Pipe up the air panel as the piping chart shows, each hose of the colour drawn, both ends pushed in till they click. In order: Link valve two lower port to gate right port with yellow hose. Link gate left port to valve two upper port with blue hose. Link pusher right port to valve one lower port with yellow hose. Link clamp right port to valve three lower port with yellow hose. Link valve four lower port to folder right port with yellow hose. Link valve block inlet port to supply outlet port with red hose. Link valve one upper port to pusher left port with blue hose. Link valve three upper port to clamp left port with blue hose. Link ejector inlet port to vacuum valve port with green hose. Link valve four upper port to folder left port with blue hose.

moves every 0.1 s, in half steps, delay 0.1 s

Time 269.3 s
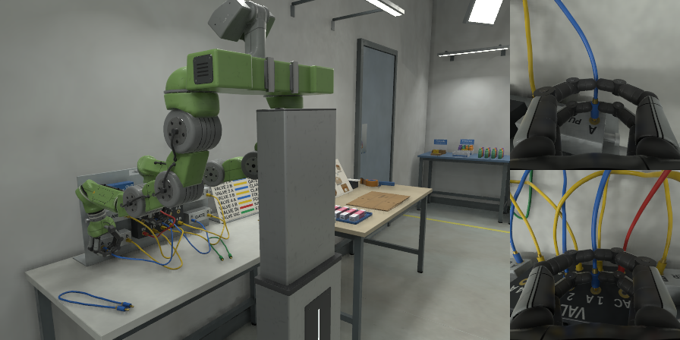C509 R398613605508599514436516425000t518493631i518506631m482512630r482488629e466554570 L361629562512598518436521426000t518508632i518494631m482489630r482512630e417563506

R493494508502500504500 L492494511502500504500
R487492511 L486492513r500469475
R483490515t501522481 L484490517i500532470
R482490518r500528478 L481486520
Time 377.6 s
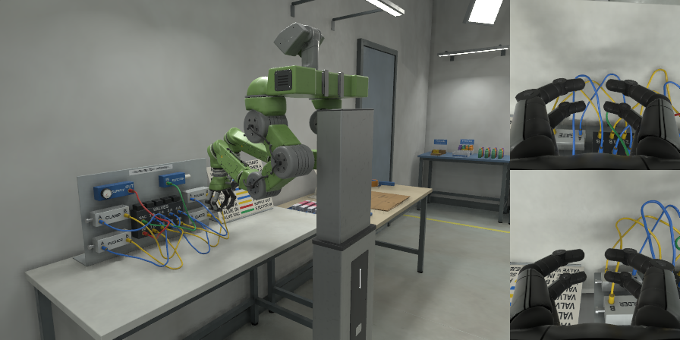C509 R479590657498600500435499424026t519479630i518521630m482521631r482479631e548550628 L465600602500600500437501423026t518521631i518479631m482479631r482521631e509561544

R534498510
hold
hold
hold
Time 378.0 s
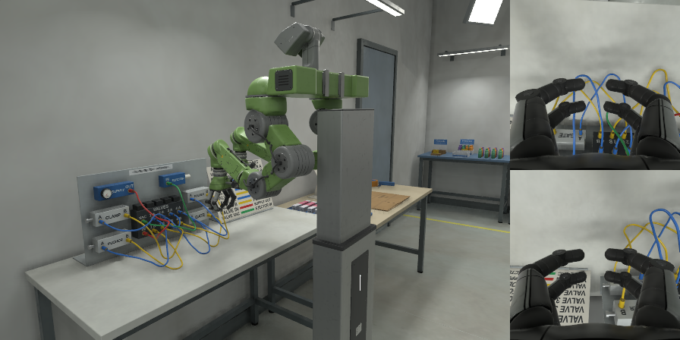C509 R483590659500600500435500424026t519479630i518521630m482521631r482479631e550552628 L465600603500600500437500423026t518521631i518479631m482479631r482521631e509561544

hold
B493500500
B482500500
B468500500
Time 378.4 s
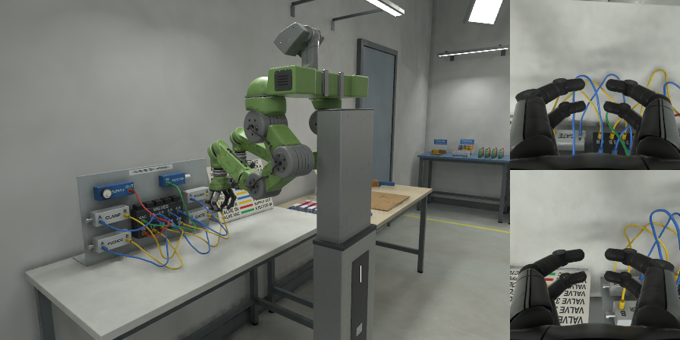C509 R484591658500600499435500424026t519479630i518521630m482521631r482479631e550552628 L465601602501600500437500423026t518521631i518479631m482479631r482521631e510561543

B457500501
B447500501
B440500501
B437500500
